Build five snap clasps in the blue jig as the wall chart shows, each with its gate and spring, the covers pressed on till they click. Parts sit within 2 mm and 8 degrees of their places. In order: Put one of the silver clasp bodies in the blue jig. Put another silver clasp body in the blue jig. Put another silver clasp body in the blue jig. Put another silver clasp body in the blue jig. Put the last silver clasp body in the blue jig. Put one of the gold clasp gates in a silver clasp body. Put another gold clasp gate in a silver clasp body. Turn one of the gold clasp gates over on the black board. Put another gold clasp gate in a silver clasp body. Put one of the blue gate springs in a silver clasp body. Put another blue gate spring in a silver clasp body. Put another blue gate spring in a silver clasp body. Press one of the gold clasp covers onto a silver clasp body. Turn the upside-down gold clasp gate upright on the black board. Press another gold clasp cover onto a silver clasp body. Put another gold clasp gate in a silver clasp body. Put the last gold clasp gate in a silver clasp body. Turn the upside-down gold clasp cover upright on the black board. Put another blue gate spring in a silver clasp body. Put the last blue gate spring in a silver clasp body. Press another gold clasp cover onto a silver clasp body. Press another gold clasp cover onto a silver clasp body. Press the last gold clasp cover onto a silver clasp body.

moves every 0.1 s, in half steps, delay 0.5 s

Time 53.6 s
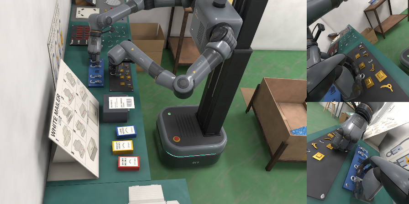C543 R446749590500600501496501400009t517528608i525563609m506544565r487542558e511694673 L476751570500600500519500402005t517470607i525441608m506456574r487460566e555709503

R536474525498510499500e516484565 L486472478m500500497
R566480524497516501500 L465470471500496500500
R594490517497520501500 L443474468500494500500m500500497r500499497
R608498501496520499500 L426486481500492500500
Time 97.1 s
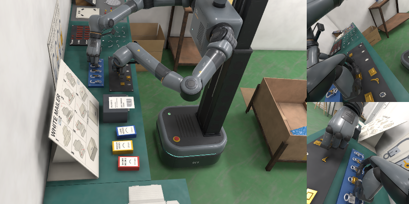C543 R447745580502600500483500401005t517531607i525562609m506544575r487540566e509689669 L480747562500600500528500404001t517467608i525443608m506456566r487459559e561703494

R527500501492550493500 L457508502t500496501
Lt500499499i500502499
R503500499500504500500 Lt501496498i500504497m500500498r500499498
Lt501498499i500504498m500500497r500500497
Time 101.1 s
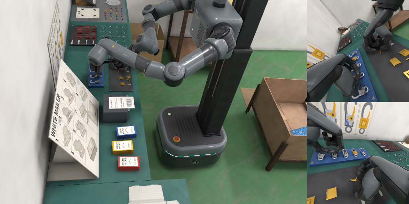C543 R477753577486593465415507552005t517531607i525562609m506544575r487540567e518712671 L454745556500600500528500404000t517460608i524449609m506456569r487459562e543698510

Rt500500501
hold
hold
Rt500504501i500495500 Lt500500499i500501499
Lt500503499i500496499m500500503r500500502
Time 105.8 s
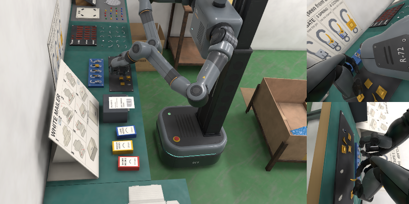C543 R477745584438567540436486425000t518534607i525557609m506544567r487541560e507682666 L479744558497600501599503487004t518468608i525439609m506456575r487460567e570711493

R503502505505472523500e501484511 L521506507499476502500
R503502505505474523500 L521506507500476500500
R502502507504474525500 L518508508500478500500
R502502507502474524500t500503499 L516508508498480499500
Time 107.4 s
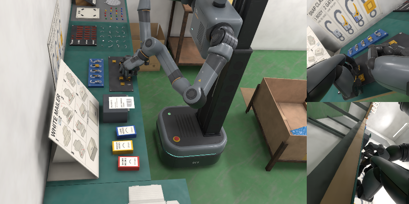C543 R478745585402514490507481402000t517534607i525557609m506544567r487541560e510680678 L493749563497600499593503537004t518468608i525439609m506456575r487460567e571722502

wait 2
R500504500
R502506501t501502499m500500501
R504506499r500500501
R504506499
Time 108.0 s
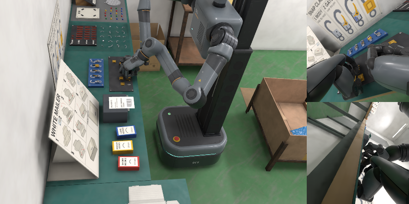C543 R478745585402514489508481402000t517534607i525557609m506544567r487541560e510681678 L493750563497600499593503537004t518468608i525439609m506456575r487460567e571722502

R506504500
R510504501
R512502502 L499502502
R510502501 L499506502
R508502503 L500510500
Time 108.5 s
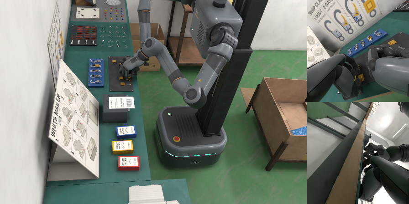C543 R478746585402514489508481402000t518533607i525557609m506544568r487541560e510681677 L493750563497600499593503537004t518468608i525439609m506456575r487460567e571722502

R508504501 L500512500
R508504501 L500510500
R506502500 L502506501
hold
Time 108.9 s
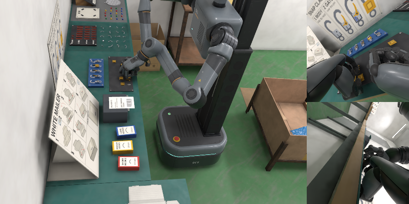C543 R480747585402514489508481402001t518533607i525557609m506544568r487541561e510683677 L493750563497600499593503537004t518468608i525439609m506456575r487460567e571722502

L500504500
R500500500
Lt499501501
hold
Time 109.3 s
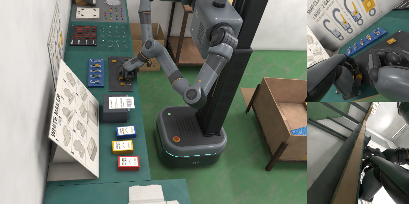C543 R482747585402514489508481402001t518533607i525557609m506544568r487541561e510684677 L492752563497600499593503537004t517468608i525439609m506456575r487460567e571723502

hold
Rt500501499i500499499 Lt500496501i500505500
Rt499500500i500499500
Rt500499500i500501500 Li499505500
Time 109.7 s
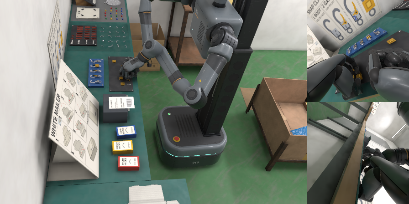C543 R482748585402514489508481402001t518533607i525557609m506544568r487541561e510684677 L493752563497600499593503537003t518468607i525439609m506456575r487460567e571723502

Rt500498500i500502500 Lt500497500i500500499
Rt500497500i500503500 Lt500497500
Rt500496500i501506500m500500503r500499502
Rt500498500m500500505r500499504 Lt500502500i500501500
Rm500500505r500499504 Lt501500500i500504499m500500499r500500499
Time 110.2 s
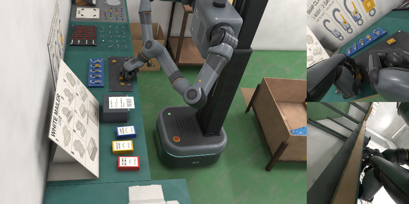C543 R482748585402514489508481402001t517533607i525557609m506544568r487541561e510684678 L492752563497600499593504537000t517465607i525442609m506456575r487460567e571723502

Rr500500503 Lt501498499i500506498m500500497r500500497
Rm500500502r500500502 Lt501496498i500506497
R500496500 L502500501t501495498m500500497r500500497
R500488500r500500501 L502492501i500506497m500500497r500500497
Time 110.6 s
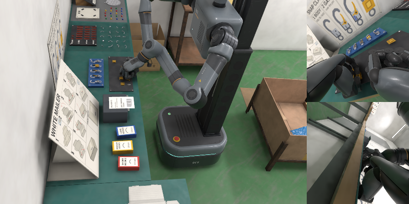C543 R482747585402514489508481402006t518530607i525561609m506544570r487541562e510684678 L493752563497600499593503537000t517462607i525441609m506456575r487460567e571723502

R500486500501500496500 L500484500500504500500m500500497r500500497
R500492500501500490500 L496480501500512500500m500500497r500500497
R500496500502502482500 L491482501500522500500
R500498500503502473500 L485482501500530500500m500500497r500499497
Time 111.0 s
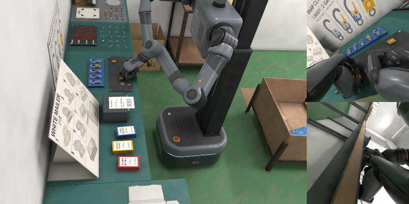C543 R482747585402514489508481402007t518529607i525563609m506544574r487540566e510684678 L492752563497600499593503537000t517464607i525442609m506456572r487460564e571723502

R500498500504502470500 L477482501500534500500
R500498500504502470500e502470511 L473486504500536500500
R500498500502502469500 L471490505500538500500t501494497m500500497r500499498
R500498500503502467500 L467492504500538500500
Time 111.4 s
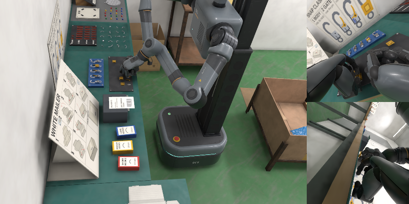C543 R482746585402519490507481402007t518529607i525563609m506544574r487540566e510681679 L492749564497600499595503531000t517464607i525443609m506456569r487460560e571722501

R500498500503502467500 L467492504500536500500
R498500499503502467500e504466508 L467492504500536500500m500499499r500499499
R498500499503502467500 L465494505503536499500
R498500499503502467500 L463496504503536499500
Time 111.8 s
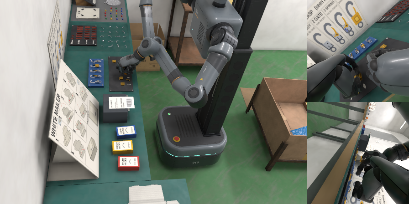C543 R482746585409540492501483402007t518529607i525563609m506544574r487540566e511676682 L487746564497600500600503505000t517464607i525443609m506456566r487459558e571717498

R497500501503502467500 L465498505500538500500
R497500501502502469500 L465498505500536500500
R500500500503502467500 L463498504502536501500
R498500499503502467500 L462498506502538501500
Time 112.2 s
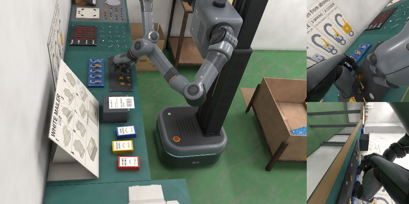C543 R483747585421561494496485401007t518529607i525563609m506544574r487540566e512669685 L480744565497600500597503478000t517464607i525442609m506456564r486458556e568712496

R497500501503502467500e503464491 L462500506500538500500
R497502501502502469500 L463500504500536500500
R497502501502502469500 L463500504500536500500
R497502501503502467500 L462502506500538500500
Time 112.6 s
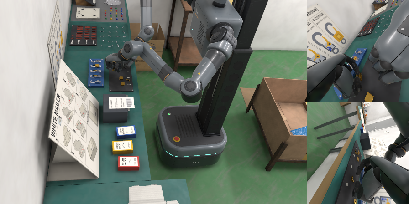C543 R483747585438579496491488401007t518529607i525563609m506544574r487540566e513664686 L472743567497600501588503452000t517464607i525442609m506455564r486457556e563708496

R497502501501502466500 L463504504500538500500
R498502499500502468500 L463504504498536499500
R497502501501502471500 L465504505498534499500
R497502501503502473500 L469504504500534500500
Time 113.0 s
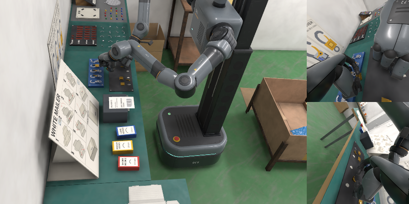C543 R483748585459591498487492401007t518529607i525563609m506544574r487540566e513657685 L464744568498600503571503429000t517464607i525442609m506455564r486457556e556704499

R498502499501502477500 L473504504500530500500
R498500499501502484500 L480504504500522500500
R499500502502500488500 L487506502500516500500
R500500500501500492500 L489508501
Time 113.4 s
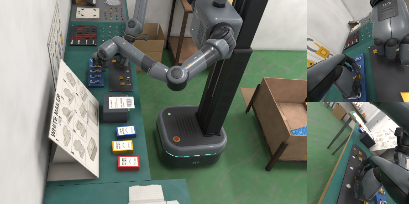C543 R484749585482598499485496401007t518529607i525563609m506544574r487540566e514650680 L455744569499600503549503413000t517464607i525442609m506455564r486457556e547701506

R500500500 L492506499
L497504501
hold
hold
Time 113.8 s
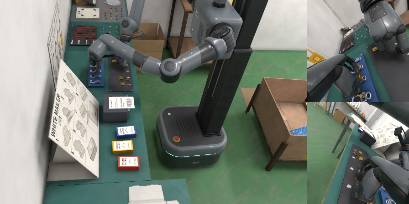C543 R484749585497600500483499401007t518529607i525563609m506544574r487540566e514644672 L450746570499600504530504405000t517464607i525442609m506455564r486457556e539698516

L501498498500502500500
hold
hold
hold
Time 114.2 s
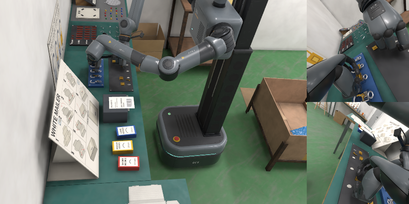C543 R484749586500600500483500401007t518529607i525563609m506544574r487540566e514642670 L449747571499600503528504404000t517464607i525442609m506455564r486457556e537698519

R498504493500496500500t500501500i500498499 L498502499500494500500
R496506488500492500500t500503499i500496498m500500499r500500499 L497504497500490500500
R497510490t500501500i500499499m500500501r500500501 L499508496500492500500
R497510497500498500500t500502499i500498499m500500499r500500499 L501508498
R500508500t500500501i500501501m500500501r500500501 L500506500
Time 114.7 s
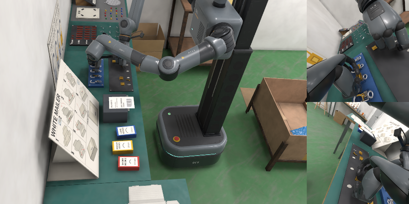C543 R484749586500600500483500401007t518529607i525563609m506544574r487540566e514642670 L449747570499600504527504404000t517464607i525442609m506455564r486457556e537698519

Rt499500500i500499500r500500499 L499504502
Rt500499501i500501501r500500501
R500500500
hold
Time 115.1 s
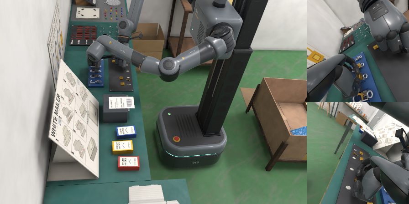C543 R483751584500600500486500401004t518531607i525561608m506544574r487540566e513643668 L448748570499600504532504405000t517464607i525442609m506455564r486457556e538698518

L500502500
hold
hold
L501510498
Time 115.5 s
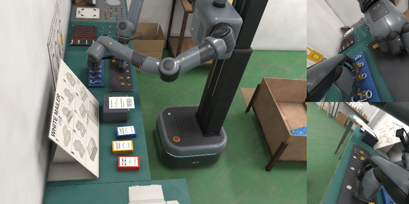C543 R483752584500600500487500401004t517531607i525561608m506544575r487540566e512644668 L448749570499600503532504405000t517464607i525442609m506455564r486457556e538699518

L501516498
L501522498
L501526498
L501528498
L501528498t502494499
hold
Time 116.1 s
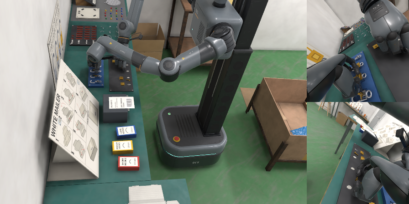C543 R483752584500600500487500401005t518531608i525561609m506544575r487540567e512644668 L448749570499600504532504405000t517464607i525442609m506455564r486457556e538699518

L501526498
L501518498
L501508498
L501500498e500494494
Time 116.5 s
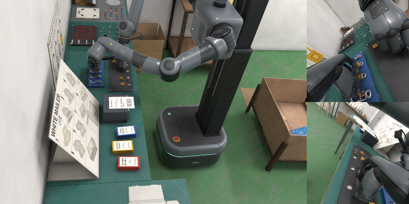C543 R484751584500600500487500401005t518531608i525561609m506544575r487540567e512645668 L448749570498600504532504405000t517464606i525443608m506455564r486457556e538699519

L502494501e500492494
hold
hold
hold
L500498500
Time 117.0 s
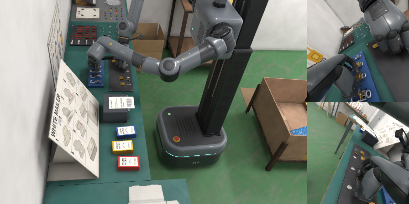C543 R483752584500600500487500401005t518531608i525561609m506544575r487540567e512645668 L448749570499600504532504405000t517464607i525442608m506455564r486457556e538699518

hold
hold
hold
Rt500505500i500495500 L500502500t501497498i500503498
Lt500500499i500501500
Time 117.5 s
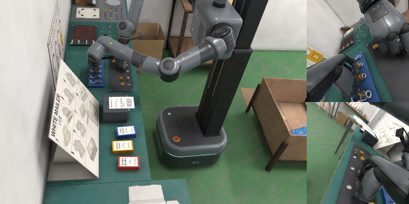C543 R483752584500600500487500401005t518531608i525561609m506544575r487540567e512644668 L449749570499600503532503405000t517464608i525443609m506455564r486457556e538698518

Rt500505500i500495500 L500502500t500501500i500499500
Rt500503500i500495500 Lt500502500i500498500
Rt500501499i500498499r500500499 Lt500503500i500497500
Rt501503497i500496497m500500497r500500497 Lt500504500i500496500m500501504r500501504
Rt501506496i500495496 Lm500501507r500501505
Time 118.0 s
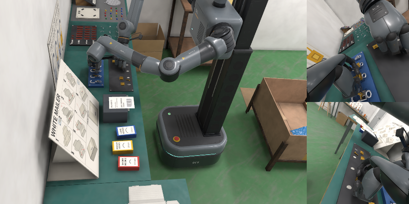C543 R483752584500600500487500401002t518533608i525559609m506544575r487540567e512644668 L449749570499600503532503405000t517464607i525443609m506455564r486457556e538698518

Rm500500497r500500497 Lm500502508r500501505
Rt501507497i499494497m500500497r500500497 Lm500500506r500501506
Rm500500497r500500497 Lm500500504r500501505
R500492500m500500497r500500497 L500492500m500499503r500501505
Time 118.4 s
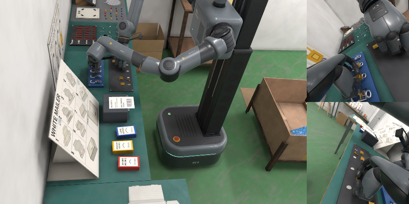C543 R483752584500600500487500401000t517534608i525557610m506544575r487540567e512644668 L449749570499600503532503405002t517466607i525440609m506455564r486457556e538698518

R499484504m500500497r500500497 L503484499
R493478521 L519478487500502500500
R482476540m500500497r500501497 L542476476498506499500
R455474552 L570482469498508499500
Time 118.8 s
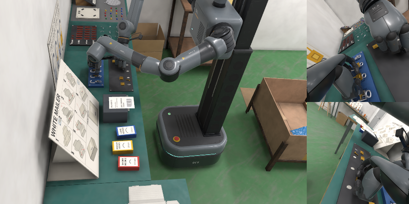C543 R483752584500600500487500401000t517534608i525557609m506544571r487540563e512644668 L449749570499600503532503405005t517469607i525438609m506457572r487459563e538698518

R428474552t502507497m500500497 L591490469498508499500
R407482532r500501499e494508485 L603500471499508497500e572504425
R397492510e481536477 L606504475499510497500e576496431
R401502494e472556471 L603512478499510497500
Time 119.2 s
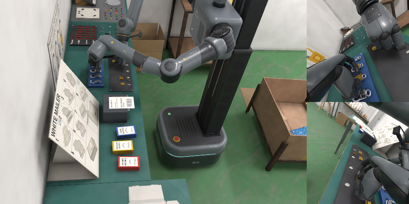C543 R482748587500600500487500401000t516534608i525557609m506544567r487540559e514642669 L451745568499600503531503405005t517469607i525438609m506456575r487460567e539698515

R408506484e472566471 L592516483499508497500
R426512481e476564471 L576518488499506497500
R444512483e483554475 L558520490499506497500
R467512487e487544483 L537522496
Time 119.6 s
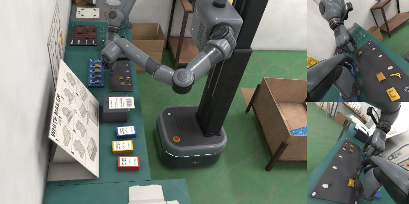C543 R465743595500600500487500401000t516534608i525557609m506544564r487542557e515639669 L471743562499600501525501403005t517469607i525438609m506456575r487460567e552699500

R482512490e492530491 L518518498501502498500
R494508494 L506510500
hold
R500498500
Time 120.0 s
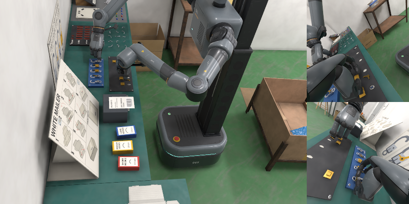C543 R448745592500600500487500401000t516534608i525557609m506544564r487542557e509652663 L489746558499600500520500402005t517469607i525438609m506456575r487460567e566698489

hold
hold
hold
hold
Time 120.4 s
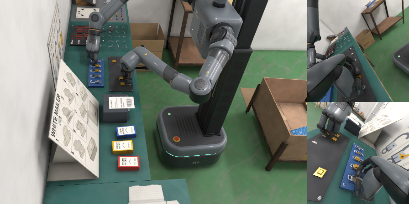C543 R444747590500600500487500401000t516534608i525557609m506544564r487542557e508659660 L493750557500600500519500402005t517469607i525438609m506456575r487460567e570699487

R498500499500508500500 L501504503
R499502497500516500500e500502513 L503506503
R501504498500514500500 L504508501
R500506500 L500508500
R500506500e499512508 L500508500
Re499514510
